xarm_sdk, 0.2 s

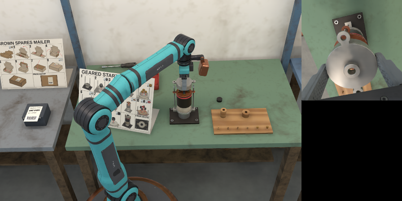R 282 -446 250, 0 0 -100, 93 -36 0, 80. Base. Camera -961 81 1391, 71 -20 -68, -33 -94 -7
arm.set_servo_cartesian([282.5, -445.6, 249.6, -179.9, -0.1, 69.0])
arm.set_gripper_position(615)
base.move(0.0, 0.0, 0.0)

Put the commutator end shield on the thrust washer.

arm.set_servo_cartesian([282.1, -444.9, 238.3, -180.0, 0.0, 69.0])
arm.set_gripper_position(537)
base.move(0.1, 0.1, 0.0)
